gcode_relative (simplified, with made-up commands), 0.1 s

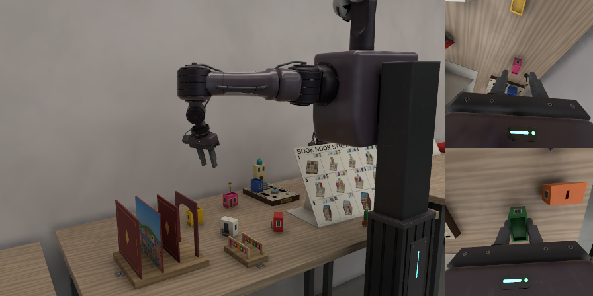R 465 -296 62, 0 0 -100, -5 -100 0, 31. L 490 294 212, 10 -29 -95, 94 34 0, 42. Base. Camera -687 969 532, 83 -52 -19, -53 -85 -2

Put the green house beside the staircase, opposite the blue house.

T1 G91 G1 X5.9 Y12.3 Z8.1 A-0.2 B-0.1 C0.3 S0.0
T2 G91 G1 X-0.2 Y-0.4 Z0.2
